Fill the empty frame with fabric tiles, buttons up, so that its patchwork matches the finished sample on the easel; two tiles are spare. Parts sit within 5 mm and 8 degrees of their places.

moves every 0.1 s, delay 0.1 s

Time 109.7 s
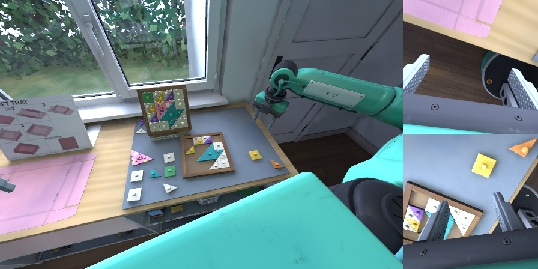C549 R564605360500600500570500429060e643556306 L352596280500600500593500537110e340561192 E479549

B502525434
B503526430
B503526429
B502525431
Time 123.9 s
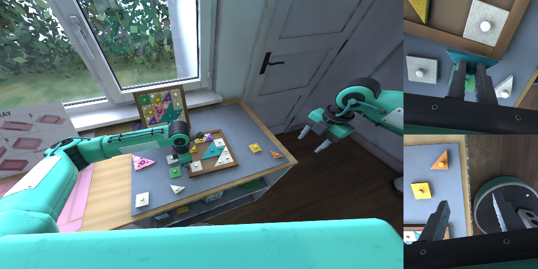C549 R602605332500600500543500410060e659556259 L484644334500600500526500403013e393597315 E498549

L553501517500537499500
L553502518500536499500
L549504516501533499500
L538504512501526499500
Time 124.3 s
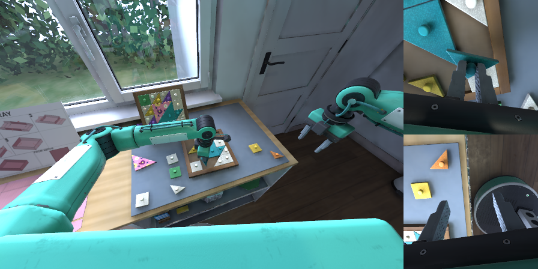C549 R602605332500600500543500410060e659556259 L507646341500600499472499404013e415594325 E498549

L524504508501517499500
L511503504501509499500
hold
hold
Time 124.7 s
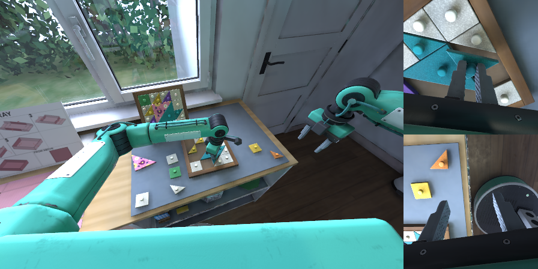C549 R602605332500600500543500410060e659556259 L514647344501600500456501410013e422594326 E498549

hold
L499503498500499500500
L499507498
L499509498
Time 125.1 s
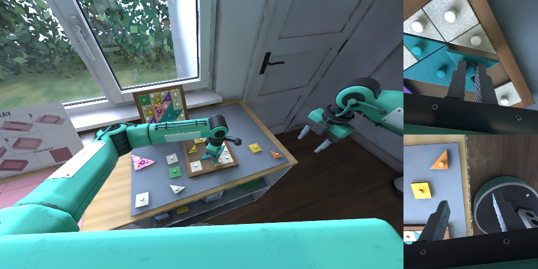C549 R602605332500600500543500410060e659556259 L514649344501600500457501410013e422595326 E498549

L499508499
L499507499
L500506499
L500505499
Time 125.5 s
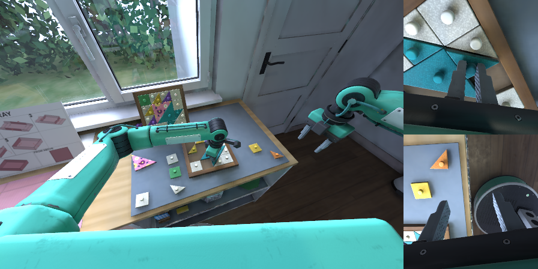C549 R602605332500600500543500410060e659556259 L514653344501600500457501410013e422596325 E498549

L500504499
L499502499
hold
hold
L499500499500500500510
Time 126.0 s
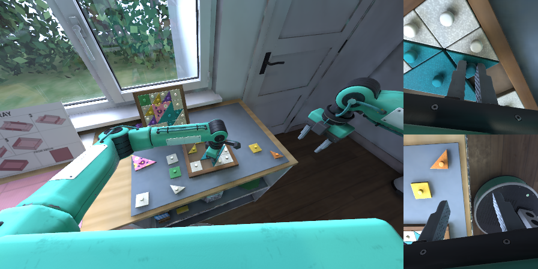C549 R602605332500600500543500410060e659556259 L514654344501600500457501410013e422597325 E498549

L499499499500500500507
hold
L499497500
L499491500
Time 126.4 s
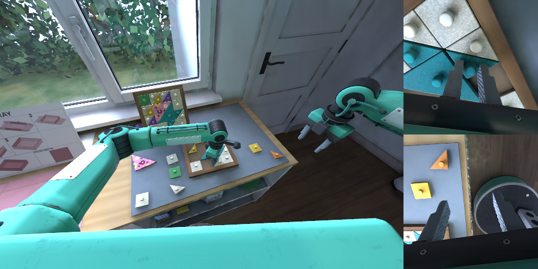C549 R602605332500600500543500410060e659556259 L514654343501600500457500410020e422597325 E498549

L498485498500500500508
L490483494500499500500e491490502
L479484488500498500500
L465490479500498500500
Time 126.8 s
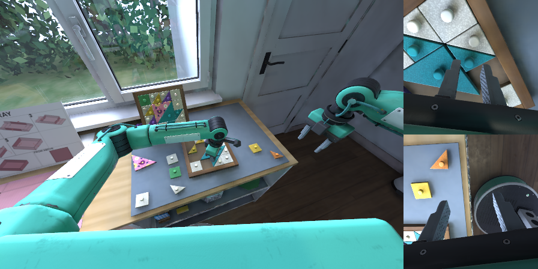C549 R602605332500600500543500410060e659556259 L511648342501600500458501409028e417594325 E498549

L453497472500497500500
L446499468500496500500
L443499466500496500500
L443500466499496500500
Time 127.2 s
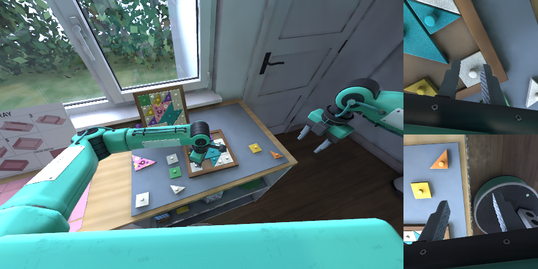C549 R602605332500600500543500410060e659556259 L491646330501600501463501407028e395595318 E498549

L443500466499497500500
L442500466499497501500
L442500465499496501500
L443500466500496500500
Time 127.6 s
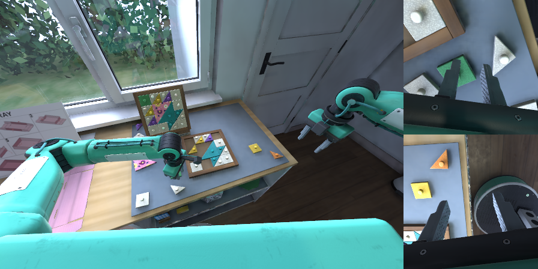C549 R602605332500600500543500410060e659556259 L467647316501600500468501405028e371593302 E498549

L443501466500496500500e448483449
L444504467499496500500e452479445
L448507469499497500500
L460508476500498501500
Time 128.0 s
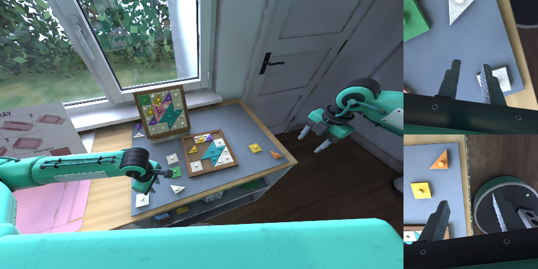C549 R602605332500600500543500410060e659556259 L443648301501600500473501404028e350584277 E498549

L474508484500498501500
L487505492
L496502497
hold
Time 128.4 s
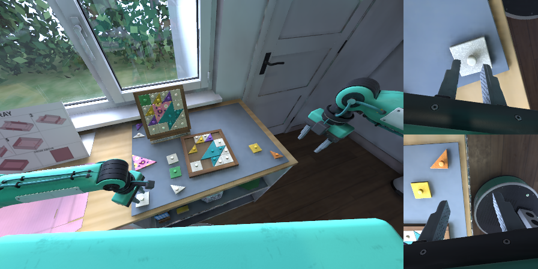C549 R602605333500600500543500410060e659556259 L433650296501600500475501403028e345581269 E498549

hold
L501505498
L503510498
L502512498
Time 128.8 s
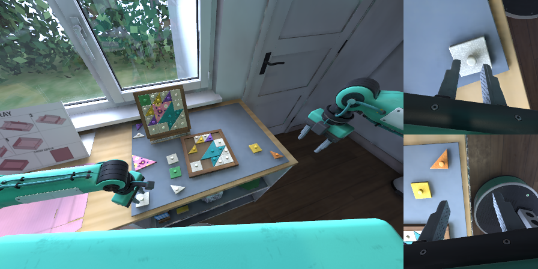C549 R602605332500600500543500410060e659556259 L434652295501600500475500403028e346583269 E498549

L501510499
L500505499
L500501499
hold
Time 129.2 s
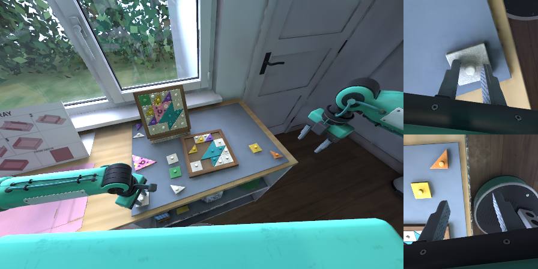C549 R602605332500600500543500410060e659556259 L434656295501600500475500403028e346584269 E498549

L500500499500500500480
hold
hold
hold
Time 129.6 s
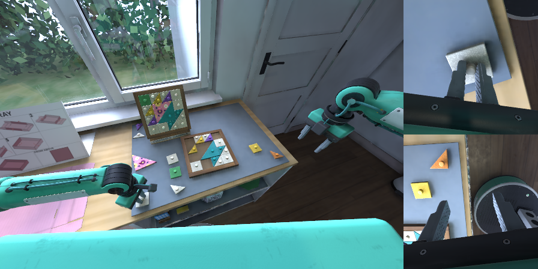C549 R602605332500600500543500410060e659556259 L434656295500600500475500403014e346584269 E498549

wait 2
L500491499
L501482500500499500500
L507478504500495500500
L516477510500489500500
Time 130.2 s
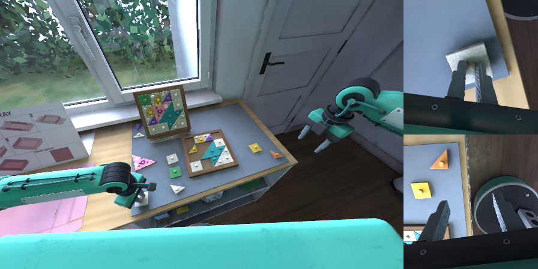C549 R602605332500600500543500410060e659556259 L435651296500600500477500403013e347583271 E498549

L530482518500481500500
L541489524500474500500e534518550
L547495527500470500500
L548498529500469500500
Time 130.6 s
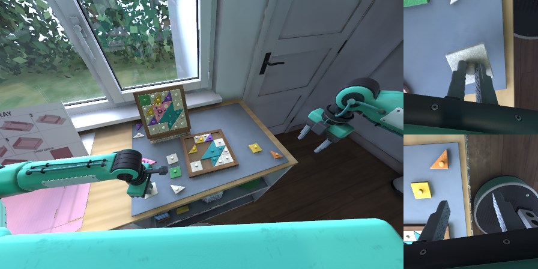C549 R602605332500600500543500410060e659556259 L449645304500600500509500400013e360590290 E498549

L548499528500468500500
L548499528500468500500
L548499528501468500500
L549499529501468500500
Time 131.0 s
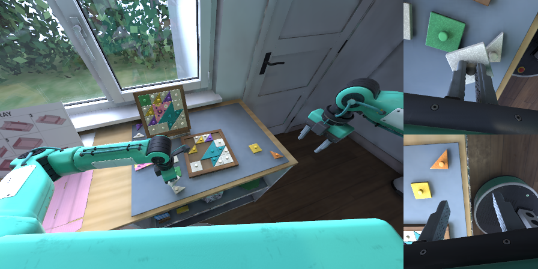C549 R602605332500600500543500410060e659556259 L470645317500600499554499416013e381600307 E498549

L549500528501468500500
L548501528501468499500e550511521
L546503527501469499500e548509517
L543504526501471499500
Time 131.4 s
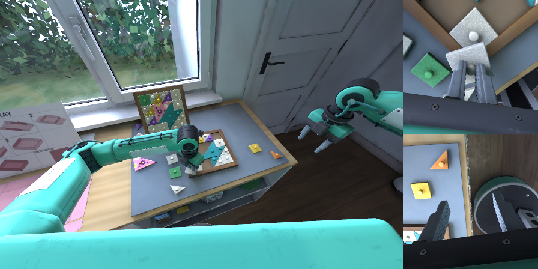C549 R602605332500600500543500410060e659556259 L491645330500600500587500450013e403605316 E498549

L533505520501478499500
L521505512500486499500
L509503506501493500500
L501500502501497500500
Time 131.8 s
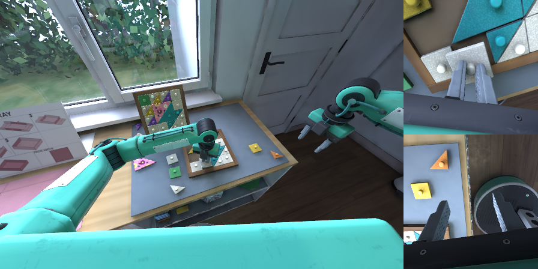C549 R602605332500600500543500410060e659556259 L504647338500600499597499477013e415607318 E498549

hold
L499499499
L500500499
L499504499
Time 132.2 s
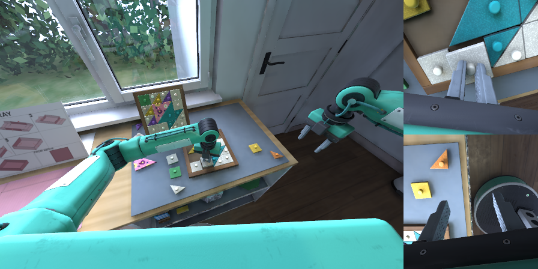C549 R602605332500600500543500410060e659556259 L504647338500600500598500479013e415607318 E498549

L499509499
L499510499
L499509499
L499507499
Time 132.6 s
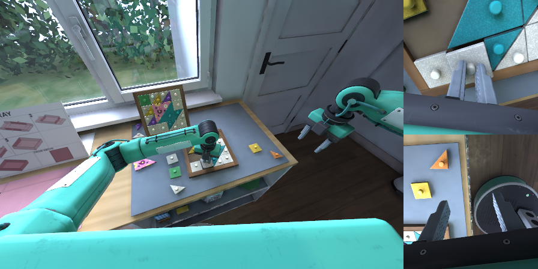C549 R602605332500600500543500410060e659556259 L504651338500600500598500479013e415609317 E498549

L499506498
L499505498
L499504499
hold
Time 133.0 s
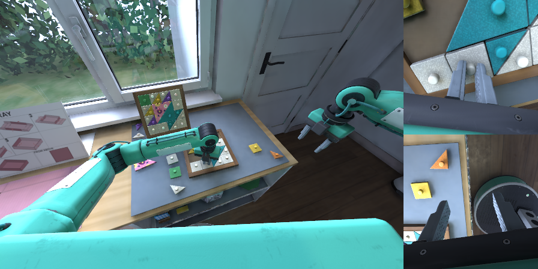C549 R602605332500600500543500410060e659556259 L504654338500600500598500479013e414610316 E498549

hold
L499500499500500500510
L499499499500500500507
hold
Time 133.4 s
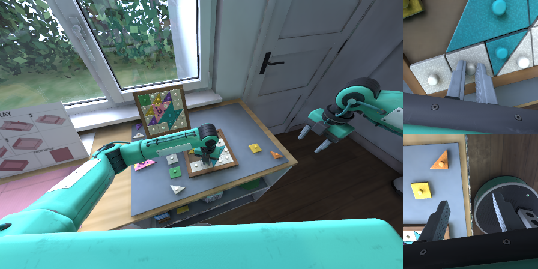C549 R602605332500600500543500410060e659556259 L504654338500600500598500479022e414610316 E498549

L500497499
L500491499
L498485498501500500508
L492483493
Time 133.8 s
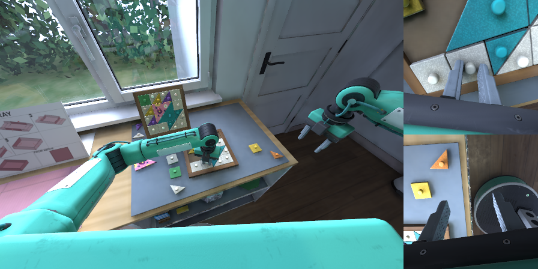C549 R602605332500600500543500410060e659556259 L504651338500600500598500479020e414609317 E498549

L484485486500498500500
L473490476500496499500e471491496
L463496467500496500500e459487493
L457500462499495500500e456494485
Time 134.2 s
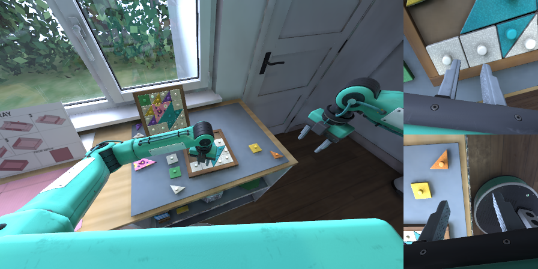C549 R602605332500600500543500410060e659556259 L496646330501600501598499482028e402606315 E498549

L456501460499495500500e456502478
L456504460499495500500e457504473
L459507463500495500500e460503471
L468508471500496500500
